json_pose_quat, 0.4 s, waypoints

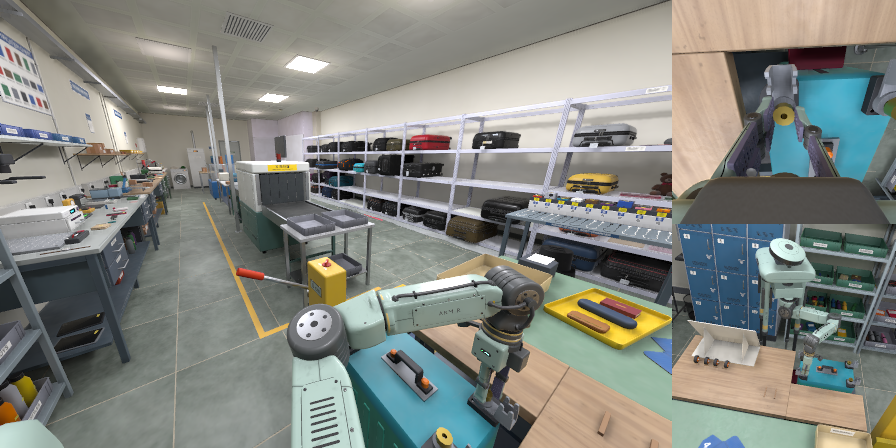R 719 21 53, 0 0 -100, -92 39 0, 25. Base. Head 37 17. Camera 231 56 535, 76 58 -29, 61 -80 0
{"arm": {"position": [0.719, 0.021, 0.053], "rotation": [0.001, -0.553, 0.833, -0.001], "gripper": 0.025}, "base": [0.000, 0.000, 0.000], "head": [0.650, 0.293]}

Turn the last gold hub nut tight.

{"arm": {"position": [0.719, 0.022, 0.053], "rotation": [0.001, -0.463, 0.886, -0.001], "gripper": 0.015}}
